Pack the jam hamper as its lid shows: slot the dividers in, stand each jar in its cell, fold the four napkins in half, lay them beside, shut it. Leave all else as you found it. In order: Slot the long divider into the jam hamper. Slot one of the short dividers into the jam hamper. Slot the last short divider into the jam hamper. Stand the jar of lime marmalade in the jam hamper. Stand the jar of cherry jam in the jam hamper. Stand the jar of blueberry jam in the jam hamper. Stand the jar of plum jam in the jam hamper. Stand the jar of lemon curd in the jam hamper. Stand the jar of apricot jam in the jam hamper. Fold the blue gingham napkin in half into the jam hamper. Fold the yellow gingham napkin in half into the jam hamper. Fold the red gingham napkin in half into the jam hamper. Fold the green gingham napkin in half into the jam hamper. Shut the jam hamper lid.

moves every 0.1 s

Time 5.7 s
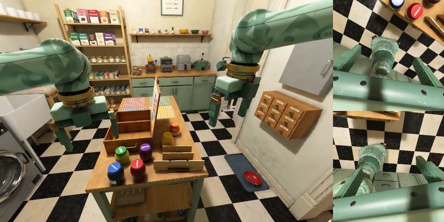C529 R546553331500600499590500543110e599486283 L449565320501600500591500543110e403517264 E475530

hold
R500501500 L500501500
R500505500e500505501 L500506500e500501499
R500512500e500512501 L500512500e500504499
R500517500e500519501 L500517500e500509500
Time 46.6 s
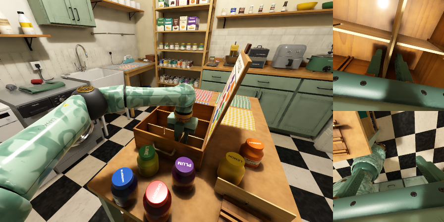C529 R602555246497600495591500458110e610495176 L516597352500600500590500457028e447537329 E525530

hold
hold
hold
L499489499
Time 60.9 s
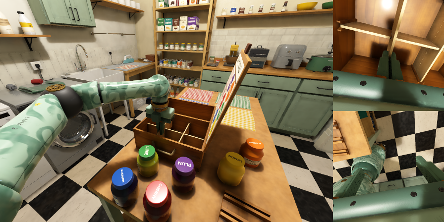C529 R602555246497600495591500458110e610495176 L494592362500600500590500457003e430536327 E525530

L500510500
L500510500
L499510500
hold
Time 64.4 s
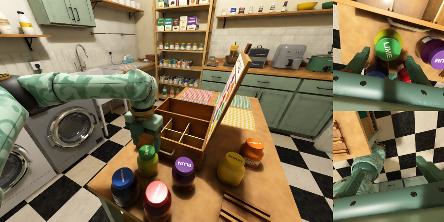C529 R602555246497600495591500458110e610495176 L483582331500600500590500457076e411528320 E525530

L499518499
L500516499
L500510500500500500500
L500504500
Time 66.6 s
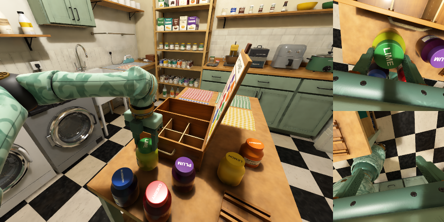C529 R602555245497600495591500458110e610495176 L483578331499600499590500457060e411525319 E525530

L501455500
L501457500
L503459503
L511470513
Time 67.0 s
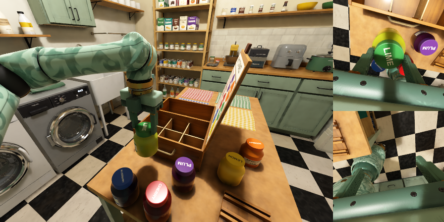C529 R602555245497600495591500458110e610495176 L484560331499600499590500457060e413515317 E525530

L521484523
L526494529
L527497531
L526497531
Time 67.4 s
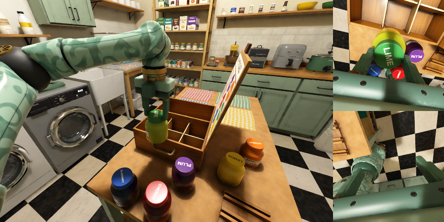C530 R602555245497600495591500458110e610495176 L493556342499600499590500457060e425513320 E525530

L526498530
L523504526
L518509521
L510513512
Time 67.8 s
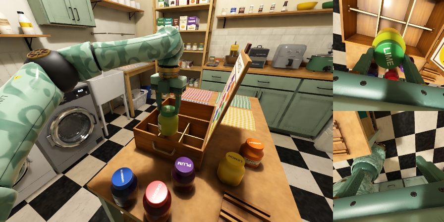C529 R602555245497600495591500458110e610495176 L503559353499600499590500457060e438515323 E525530

L503514504
L500509499
hold
hold
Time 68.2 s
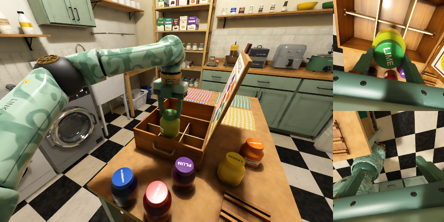C529 R602555245497600495591500458110e610495176 L504563354500600500590500457060e439518324 E525530

hold
hold
L499503500
L499508500
L499514499
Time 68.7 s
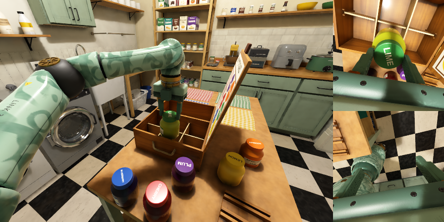C529 R602555245497600495591500458110e610495176 L504566355500600500590500457060e438519325 E525530

L499518499
L500520499
L499520499
L499520499
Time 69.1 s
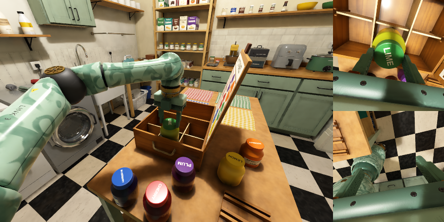C529 R602555245497600495591500458110e610495176 L504574355500600500590500457060e437524326 E525530

L499520499e497515503
L500520499501500500500
L500519499
L499514499
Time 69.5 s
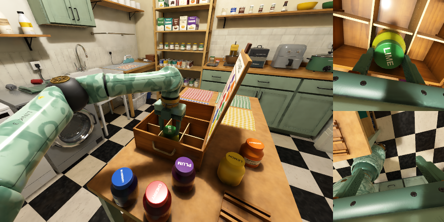C529 R602555245497600495591500458110e610495176 L504585355500600501590500457060e436530327 E525530

L499509499
L500503499
L500500499
hold
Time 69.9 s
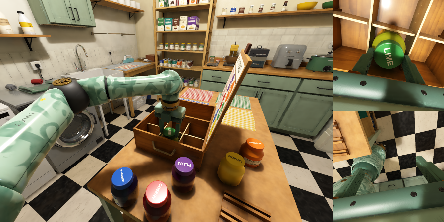C529 R602555245497600495591500458110e610495176 L504587355500600500590500457060e436532328 E525530

hold
L500500499500500500513
hold
hold
hold
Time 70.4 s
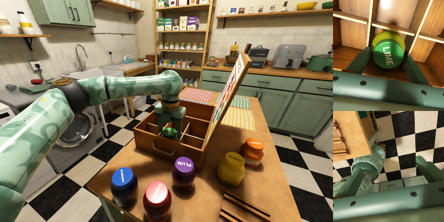C529 R602555245497600495591500458110e610495176 L504587355500600500590500457073e436532328 E525530

hold
hold
L499489500
L499479499500500499500
L499471495500503499500
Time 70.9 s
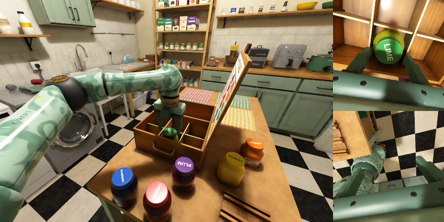C529 R602555245497600495591500458110e610495176 L504583355500600500590500457073e436530327 E525530

L498471489500507499500
L497480484501512499500
L497493480501515499503
L497499479500516499500
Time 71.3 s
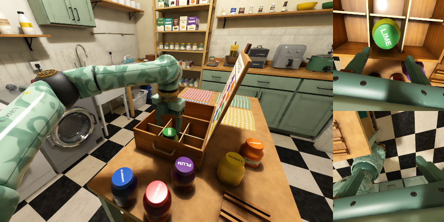C529 R602555245497600495591500458110e610495176 L503575348502600502581499441076e432526326 E525530

L497501478500517499500
L497500478500517499500
L497500478500517498500
L496500478500516498500
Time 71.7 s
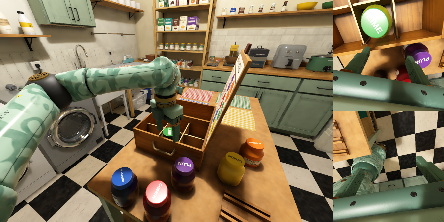C529 R602555245497600495591500458110e610495176 L501575338505600501564498423076e428528326 E525530

L496501478500516499503
L496501478500517499500
L497500478500517499500
L497500478500516499500
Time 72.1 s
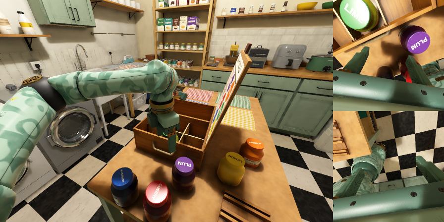C529 R602555245497600495591500458110e610495176 L500576330507600501546497411079e424529325 E525530

L497500478500516499500
L497500478500517499500
L497500478500517498500
L496500477501516498503
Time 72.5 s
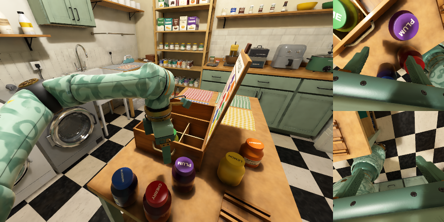C529 R602555245497600495591500458110e610495176 L499576320510600499520497402079e422531325 E525530

L496500477501516499500
L497500478500517499500
L497501478500517499500
L497501478500516499500
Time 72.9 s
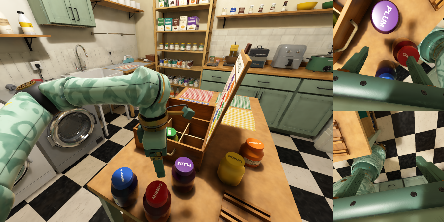C529 R602555245497600495591500458110e610495176 L497576311511599498495499400082e420532324 E525530

L497500478500516499500
L497500478500517498500
L496500478500517498503e499508501
L496500479500515499500
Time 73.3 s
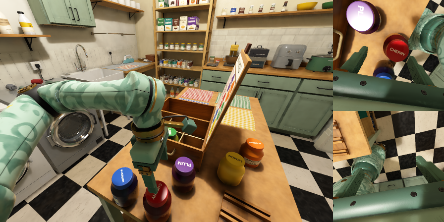C529 R602555245497600495591500458110e610495176 L496576303513599496474499403085e420534325 E525530

L497500481500513499500
L498500485500511499500
L498500489500508500500
L499500494500504500500
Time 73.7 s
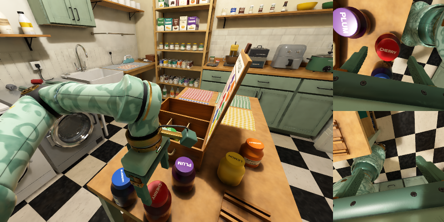C529 R602555245497600495591500458110e610495176 L495576296513599494459500409085e421535325 E525530

hold
hold
hold
L498507500500501500496
L497515501500501500492
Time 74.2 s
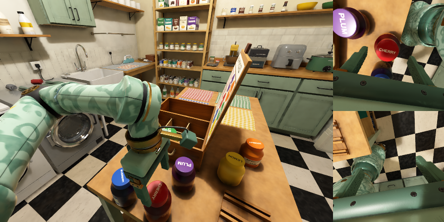C529 R602555245497600495591500458110e610495176 L495577296513599494458500409085e421536325 E525530

L497519502
L497519502501500500496
L498519500
L499518499
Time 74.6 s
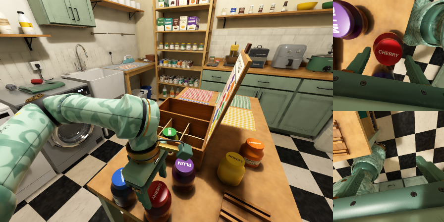C529 R602555245497600495591500458110e610495176 L494586296513599494457500410073e419542325 E525530

L500511500
L500504500
hold
hold
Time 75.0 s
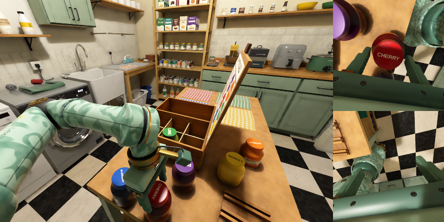C529 R602555245497600495591500458110e610495176 L494589296513599494457501410073e419544325 E525530

L500499500500500500460
L500499500500500500460
L500499499500500500460
L500499499500500500490
L500499499500500500490
L500499500500500500490
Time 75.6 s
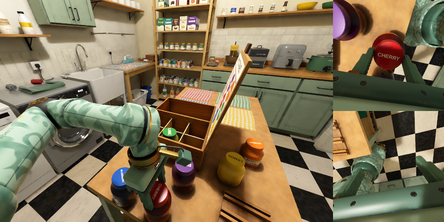C529 R602555245497600495591500458110e610495176 L494589296513599494457500410060e419544325 E525530

hold
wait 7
L500488500
L500476500
L500463499
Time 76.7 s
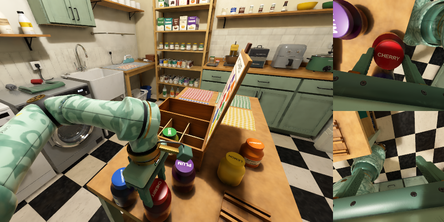C530 R602555245497600495591500458110e610495176 L494584296512599494457500410060e420541325 E525530

L500454499
L501450499
L501451501500499500500
L503457508500497500500
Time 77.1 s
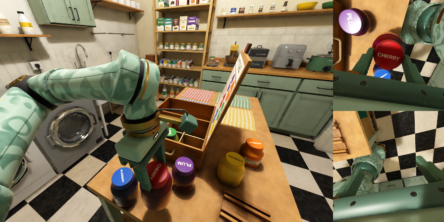C529 R602555245497600495591500458110e610495176 L494565297512599494457500410060e420527323 E525530

L505465517500494499500e502483496
L508479530500489499500e503494499
L510491541500485499500
L511498545500484500500
